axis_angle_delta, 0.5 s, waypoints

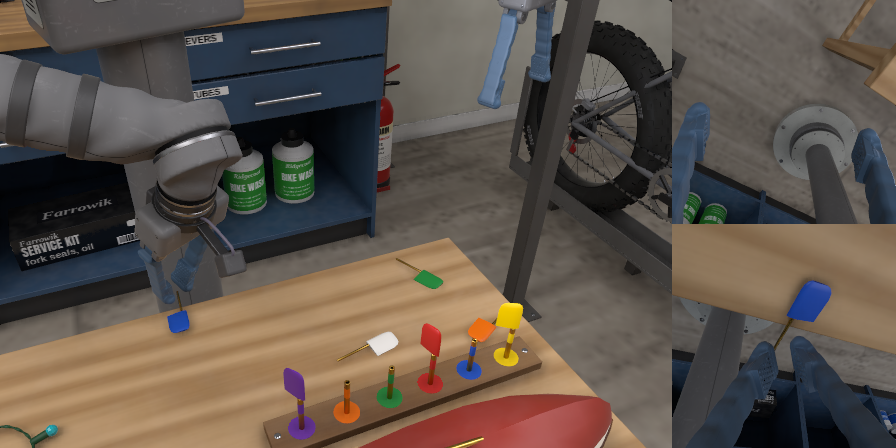R 431 -154 26, -34 -10 -94, 29 -96 0, 13. L 506 380 194, 0 0 -100, 15 -99 0, 124. Camera 1018 -319 532, -66 48 -58, 59 81 0

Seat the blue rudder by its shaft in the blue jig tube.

right position: 0.4 0.3 -0.2; rotation: 0.00 0.54 -0.84 42.1
left position: 0.0 0.0 0.0; rotation: -0.97 -0.23 -0.11 0.1
